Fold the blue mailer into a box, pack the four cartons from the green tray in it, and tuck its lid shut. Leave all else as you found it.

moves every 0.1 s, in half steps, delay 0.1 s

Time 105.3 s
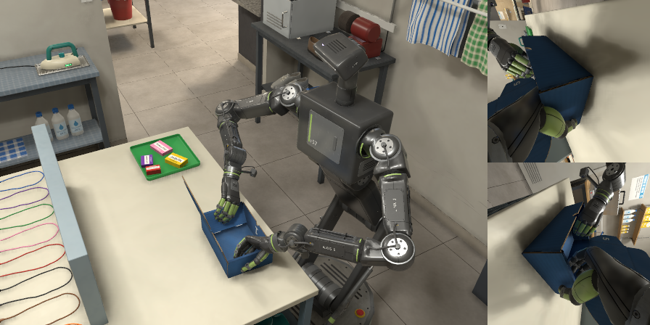C537 R479784547438571466540492409034t516525624i521576626m504573625r488570622l472572609e489745660 L500791493432560457540482410005t515467624i521446625m504447624r488450622l473448609e610743465

R489506512476504519500m500498500r500497500
R491504511479504513500
R494502508483502508500t500502500i500492499m500498500l500499500
R495502507490502504500t500504500i500492499
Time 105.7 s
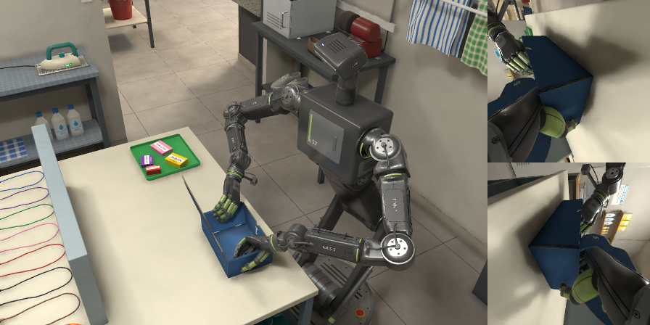C537 R478784548432559457540480410031t516528623i521575625m505571625r488567621l472570609e496751666 L500791493432560457540482410005t515467624i521446625m504447624r488450622l473448609e610743465

Rt500505500i500491499m500498500l500499500
Rt500505499i500490499m500497500r500499500l500499500
Rt500506498i500489498m500496499r500498500l500498500
Rt500506498i499489498m500495499r500497500l500497500
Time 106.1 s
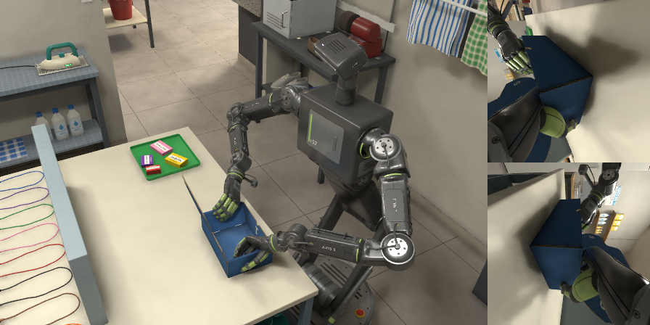C537 R478785548431558456539479411024t516533622i521573626m505569625r488567621l472569609e498752666 L500791493432560458540482410005t515467624i521446625m504447624r488450622l473448609e610743465

Rt500506499i499489498
Rt500506498i499490498m500496499
Rt501508498i500490498m500496499r499498500l501498500
Rt501509497i500490498m500495499
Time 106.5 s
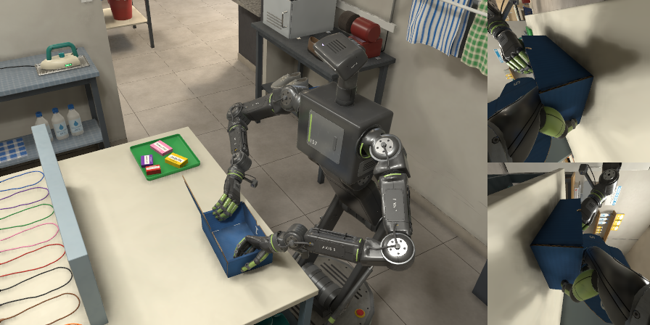C537 R478785548431558456539479410017t516536622i521568625m505567625r488564622l472566609e498752666 L500791493432560458540482410005t515467624i521446625m504447624r488450622l473448609e610743465

Rt501510497i500490498r500498500l500498500
Rt501511497i499491498m500495499r501497499l500498500
Rt501512496i499490497m500494498r501496499
Rt501513495i499488497m500493498l500498500
R497500494511498498500t502514495
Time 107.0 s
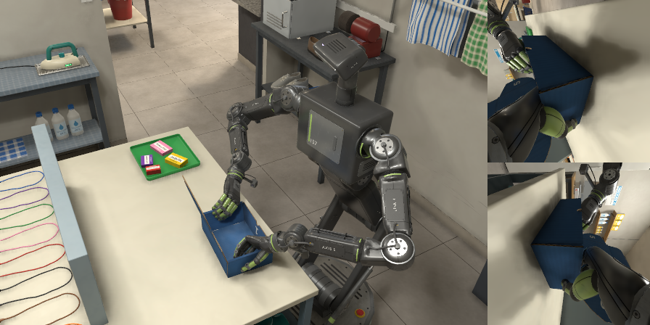C537 R478785549431558456539479410013t516537622i521566625m505565625r488563622l472563609e498752666 L500791493432560458540482410005t515467624i521446625m504447624r488450622l473448609e610743465

R498502486526496493500t501510497i500491498m500495499r500497499
R498506486532496488500t501507498i500494498m500497499
R498510489533498483500t501504499i500497499m499500500r500501500
R498514491535498479500t500502500i500499500m500501501r500501500 Lt500487496r500502499
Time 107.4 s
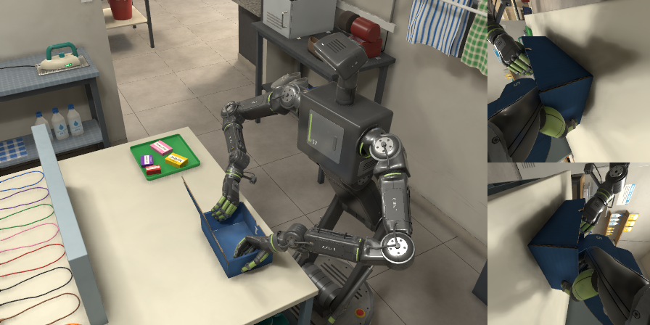C537 R478785547435568466540493409014t515534623i521564625m504562624r488560621l472562609e488745658 L500791493432560457541482410005t515467624i521446625m504448624r488450622l473448609e610743465

R496518493534500478500t501501500
R496518493531500475500t501501500m500501501r500501500
R496518496528502475500t501501500i501498500
R497520497528504475500t501501500i501499500
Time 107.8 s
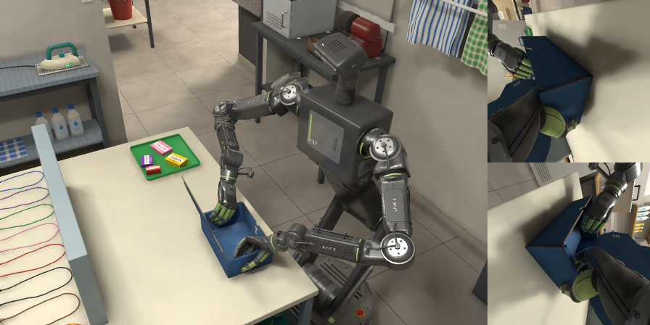C537 R478788546448584483541507409021t515530624i520567625m504564625r488562621l472562609e482741649 L500791493432560457541482410005t515467624i521446625m504448624r488450622l473448609e610743465

R496522498527504476500t501504499e481488455
R497516503519502485500t503515495i500493498m500498499
R497510508t504527490i499488497m500495498r500499500
R498508513499500499500t505535485i499483495m501492497r500497499
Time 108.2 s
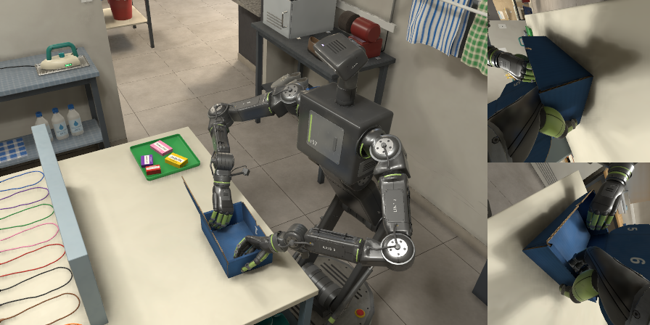C537 R477790545459591497540515410024t515529624i521569626m503567626r488562621l472562609e479739643 L500791493432560457541482410005t515467624i521446625m504448624r488450622l473448609e610744465

R498506513492500500500m501491497
R499506511484500501500t505531486
R501504510482500500500t505528487i500483495
R502502509482500500500r500496499
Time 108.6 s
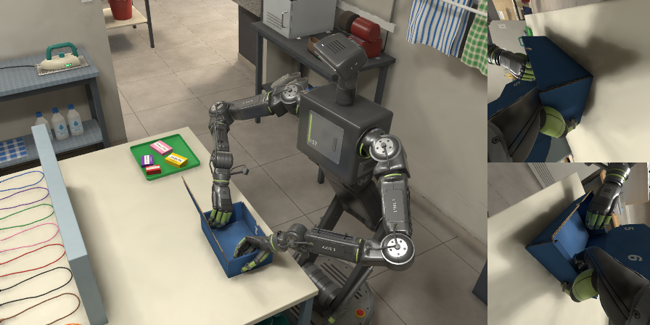C537 R477791547459590487540505409011t514538621i521564625m504563625r488562621l472562609e481739650 L500791493432560457540482410005t515467624i521446625m504448624r488450622l473448609e610743465

R504500504479500500500t505524489m500492497l500499500
R506498500479498500500t505521491i499489497r500495499l500498500
R506496500479500500500m500493498r501494498
R506494500477500502500
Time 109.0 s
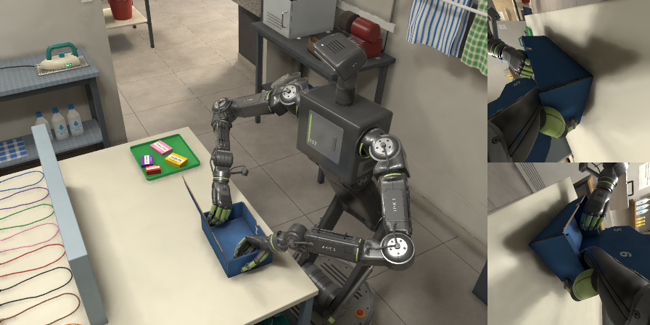C537 R476791548458588476541494409004t514541621i521560624m504561624r487561621l472562609e484740656 L500791493432560458540482410005t515467624i521446625m504448624r488450622l473448609e610743465

R506494500474502504500t506521490r501493498l501497499
R504494502476502506500i500492497
R504494502476502506500
R501494499481502503500t507521490r500491497
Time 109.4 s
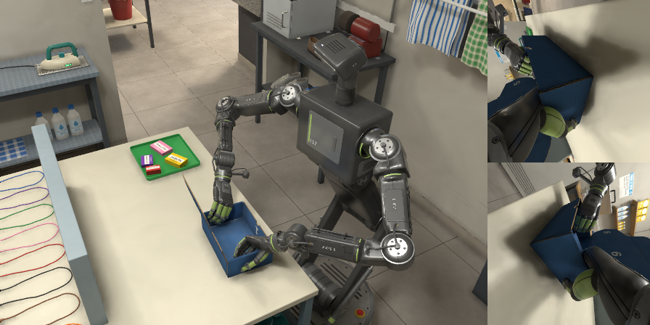C537 R477791549456581461540480411004t514541621i521559624m504560625r488562622l472565610e488742662 L500791493432560458540482410005t515467624i521446625m504447624r488450622l473448609e610743465

Ri499494498
R502494496494502503500
Rr501490496
hold
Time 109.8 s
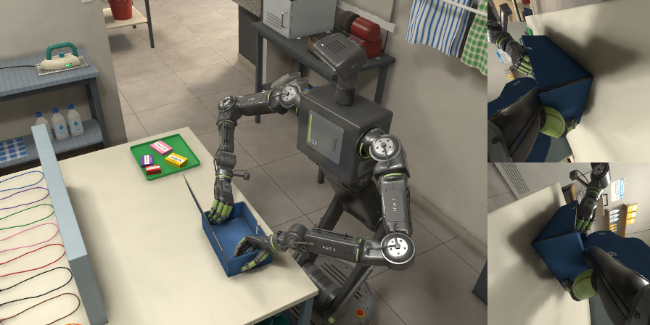C537 R477791549455580459541478411004t514540621i521558624m504560625r487562622l472565610e489742663 L500791493432560458540482410005t515467624i521446625m504447624r488450622l473448609e610743465

Rt507520491i500495498
R504494496501504510500t507516494i500498499m500495497l500494499
R507492496507506523500t507512496i500499500m500496498r501491496
R509492495511506530500t506511496i500501500m500497498l500495499
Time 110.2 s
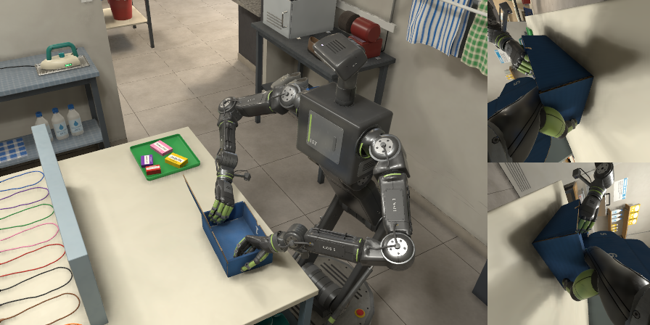C537 R477790549448577463541484410005t516539622i521559624m504560624r488561622l472563610e490745662 L500791493432560458540482410005t515467624i521446625m504447624r488450622l473448609e610743465

R509494495512504532500t504510497i500501501m500498499r500493497
R509494495515502532500t502509497i500502501r500495498
R509496495515500532500i500495498m501500500r500497499l501499500
R509504495515498532500t500510497i499493498m500498500
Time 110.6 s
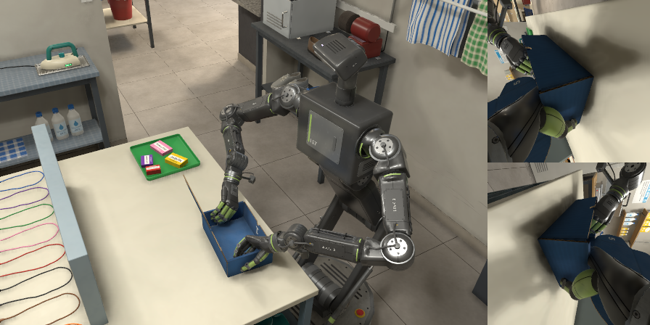C537 R477790548431567473541505409006t520538622i521560625m504559624r488558621l472560609e491750658 L500791493432560458540482410005t515467624i521446625m504447624r488450622l473448609e610743465

R510516496518498532500t499510497
R509526498514498522500t498511497i500496499m500498500r500501501
R506530500t497512496i500497499r500501501
R503534503t497511496i500497499
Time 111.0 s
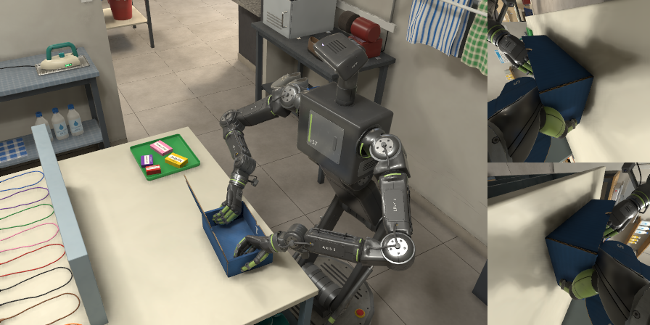C537 R478790548423560478540518410006t518536624i521557624m504557624r488557621l473560609e490753653 L501791493432560458540482410005t515467624i521446625m504447624r488450622l473448609e609743465

R503536503
R501536504r500499500
hold
hold
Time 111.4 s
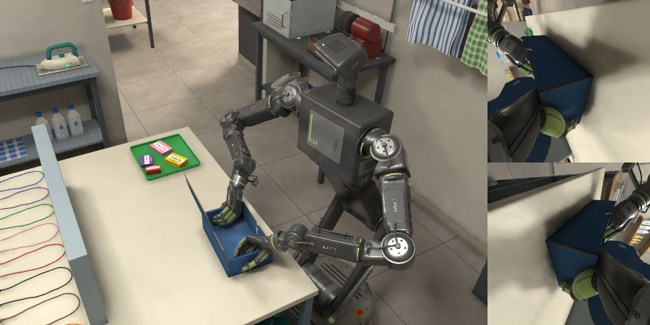C537 R478791548425562479540518410007t515535624i520556624m504557624r488557621l473560609e490753653 L501791493432560458540482410005t515467624i521446625m504447624r488450622l473448609e610743465

Rr500499500
hold
R501538504
R503542503t501511497
R499500499500500500500t501505499i500499500 L499500499500500500500
Rt500501500i500501500
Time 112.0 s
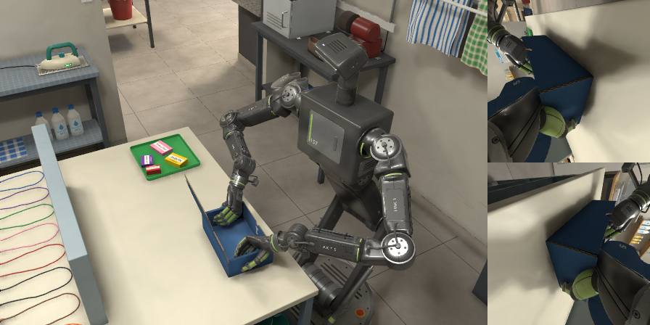C537 R479791548428566481541518411008t514534624i520557624m504557624r488556621l473560609e489752652 L501791493433561459539482410005t515467624i521446625m504447624r488450622l473448609e609743464

Rt501500500
Ri500499500
Ri500499500
Rt500500499i500501500m500501500r500502500l500501500 Lt501489497
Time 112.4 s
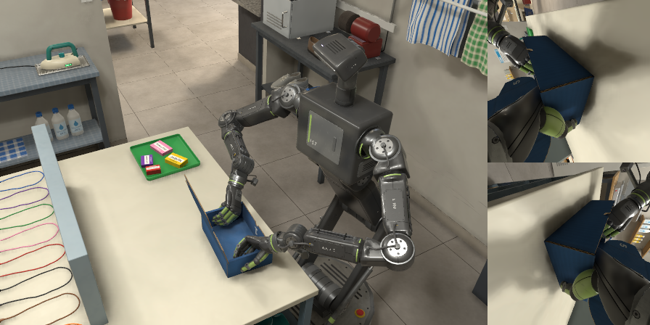C537 R478791547426564479540517410009t515533624i521557624m504557624r488556621l473560609e490753652 L500791493432560458540482410005t515467624i521446625m504447624r488450622l473448609e610743465

R501492504496500504500t500487500i500513501m500513501r500512500l499513500 L503492500501500504500t500494499i500503499m500501500r500501500
R502476509488500505500t500477500i500524501m500520501r500518500l498519501 L504476499505500509500t500501500i500499500m500499500r500499500
R505458512483500505500t500476500i500519501l499516500 L510454496511500509500t500502500i500497500m500498500r500498500l500497500
R509442513483500499500t500490500m500511500r500511500l501511500 L516440497515500508500t500504500i500495500m500495500r500496500l500495500
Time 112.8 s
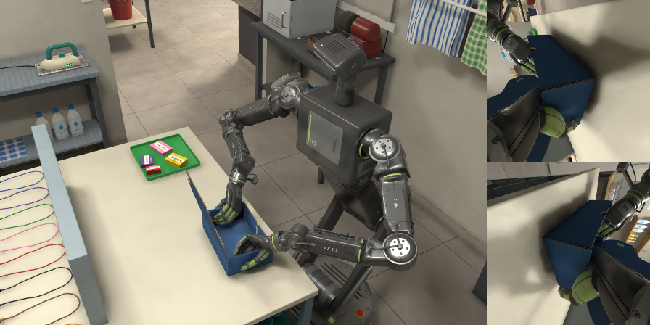C537 R479784549425560473540510409051t515511624i521578626m504576625r488573621l472578610e491751656 L501784493429559462540490409010t515470625i521444625m504446624r488448622l473447609e612741463

R513432515489502488500t500499500r500508500l501505499 L523430498517498498500t500510499i500486500m500485500r500480501l500482500
R517424519498504477500t500504500 L533426500519496485500t500517499i500481501m500479501r499471499l499480501
R511434525502508469500t500495500i500508500m500509500r500511500l500506500 L537436496521490479500t500510500i500488501m500487501r501485499l500487500
R498450528500512467500 L537454491522484480500t500516500i500483500m500485500r501486499l500481500
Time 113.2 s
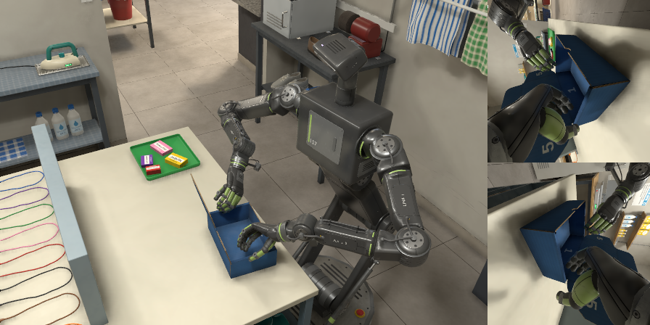C537 R482772553434570474538502408053t515512624i521580626m504580625r488581621l473583609e488743660 L508772492436570468543498410041t515484624i521428626m504428625r487424622l472428610e617731460

R487464530500516467500r500507500 L536468486524480484500i500485499m500485500r500488500l501485500
R483474532499518469500i500503500 L538478482523476487500t500508500i500487500
R478480533496518469500l500501500 L537482478523474490500
R476480533496518469500l500502500 L534486478522474491500l500497499
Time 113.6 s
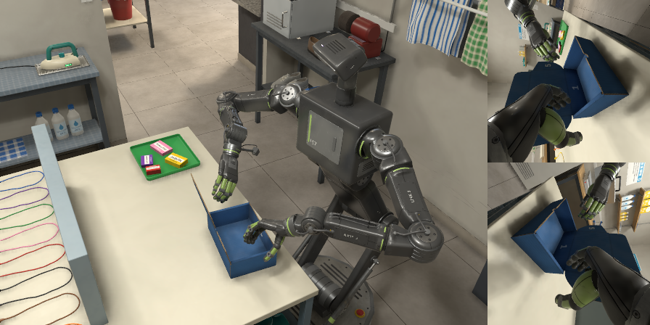C537 R478766559450584480526493404066t515507624i521587626m504587625r488588621l473587609e488734667 L516767489449581471559509419066t515494624i521412626m504413625r487412622l473413610e624727460

R474480531497518470500 L534486478520474490500
R474482531497518470500l500501500 L534486478522474488500
R473482532496520469500 L534486478523474490500
R474482534495520470500 L534486478522474491500
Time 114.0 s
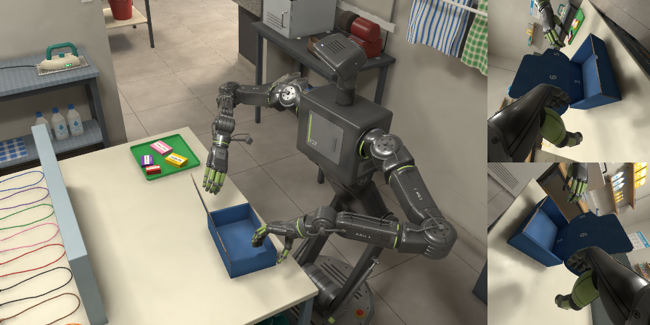C537 R473763566469594484510486401066t515506624i521587626m504587625r488588621l473589609e490727673 L523764484460589477574516435066t515494624i521412626m504413625r487412622l473411609e632724460

R476482533496518471500 L535486476522474491500
R476484533497518470500 L535484476523474490500
R474482534497518470500 L535486476522474488500
R474484534497518470500 L534486475520474490500
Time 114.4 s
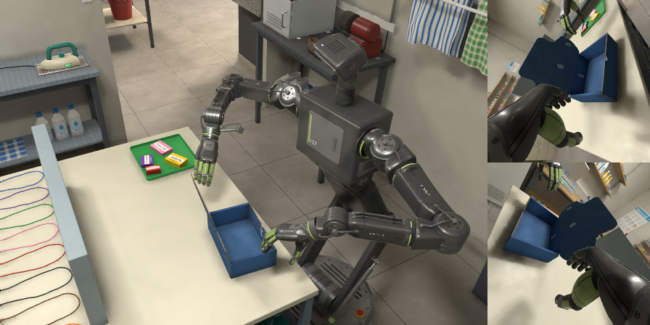C537 R468759574488598484492483402066t515506624i521587626m504587625r488588621l473589609e493721678 L531762479471595486587520454066t515494624i521412626m504413625r487412622l473411609e639720462

R482488524497514479500 L532486476522476491500
R494494511499506490500 L535486476522476491500
L535486476522474488500
R503498500500500500500 L537486475522474488500
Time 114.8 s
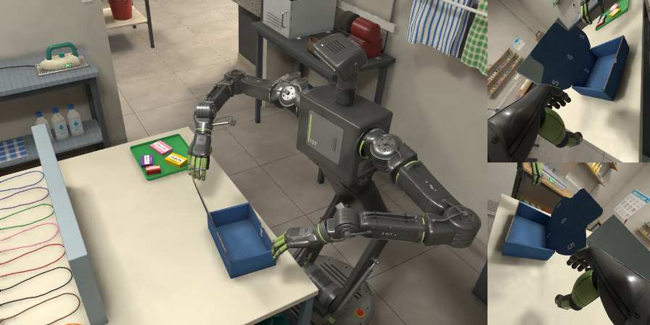C537 R466758577498599483485483403066t515506624i521587626m504587625r488588621l473589609e494720680 L540759473481598499596518478066t515494624i521412626m504413625r487412622l473411609e646716464

L527490482516480494500
hold
L503498500501498499500
hold
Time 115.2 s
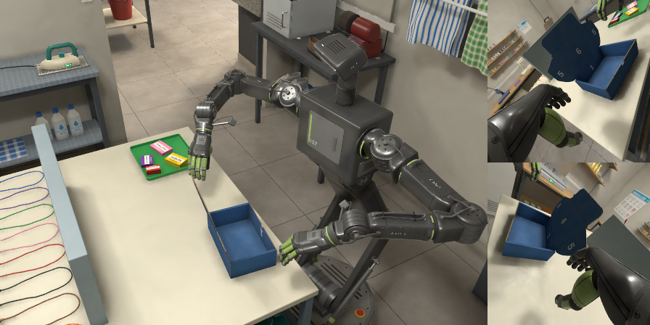C537 R466758577497599483485483403066t515506624i521587626m504587625r488588621l473589609e494720680 L542758472483598503597517485066t515494624i521412626m504413625r487412622l473411609e649715465

hold
hold
hold
R503498503 L504498502
hold
